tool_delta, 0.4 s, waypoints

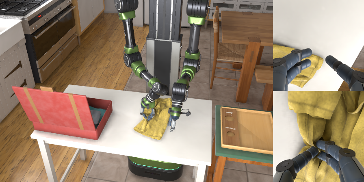R 55 1201 1470, 0 100 0, 100 0 -2, 0, tips 0 -8 146, 12 4 147, -12 3 146. L 190 1135 1301, -14 99 4, -12 2 -99, 26, tips 0 22 145, 12 -21 147, -12 -21 147. Base. Camera 1232, -1 56 83, 100 1 0

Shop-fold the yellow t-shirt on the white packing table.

R503486486499500497501t500532479i500473484m500477486 L500500500500500500501t500500500i500500500m500500500
